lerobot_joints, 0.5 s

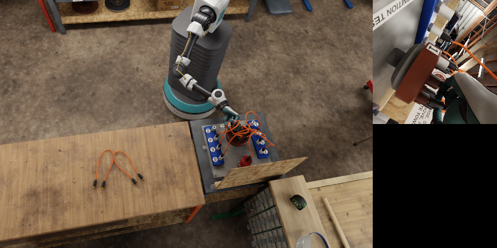R joints 8 56 88 -22 -28 -6, 545 -638 988, 40 -91 -12, 91 40 3, 0, tips 13 38 104, 18 62 106, 7 45 62, -10 43 56, -22 42 51. Torso joints 272. Base. Camera 579 -1421 2387, -17 43 -89, 84 54 10
{"j1.pos": 7.7, "j2.pos": 56.3, "j3.pos": 87.6, "j4.pos": -21.6, "j5.pos": -27.5, "j6.pos": -5.9, "grip.pos": 1, "thumb_x.pos": 13.0, "thumb_y.pos": 37.9, "thumb_z.pos": 104.1, "index_x.pos": 18.1, "index_y.pos": 61.6, "index_z.pos": 106.4, "middle_x.pos": 6.7, "middle_y.pos": 45.1, "middle_z.pos": 62.2, "ring_x.pos": -10.0, "ring_y.pos": 43.3, "ring_z.pos": 55.7, "little_x.pos": -21.7, "little_y.pos": 41.7, "little_z.pos": 51.3, "t1.pos": 272.0, "forward.pos": 0.0, "left.pos": 0.0, "turn_left.pos": 0.0}

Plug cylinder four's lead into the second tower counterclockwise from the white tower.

{"j1.pos": 7.5, "j2.pos": 54.9, "j3.pos": 85.4, "j4.pos": -23.3, "j5.pos": -26.1, "j6.pos": -4.9, "grip.pos": 0, "thumb_x.pos": 22.2, "thumb_y.pos": 64.1, "thumb_z.pos": 83.3, "index_x.pos": 25.3, "index_y.pos": 30.3, "index_z.pos": 84.1, "middle_x.pos": 6.8, "middle_y.pos": 44.3, "middle_z.pos": 62.8, "ring_x.pos": -10.3, "ring_y.pos": 42.7, "ring_z.pos": 55.8, "little_x.pos": -21.1, "little_y.pos": 40.8, "little_z.pos": 52.1, "t1.pos": 271.3, "forward.pos": 0.0, "left.pos": -0.1, "turn_left.pos": 0.0}
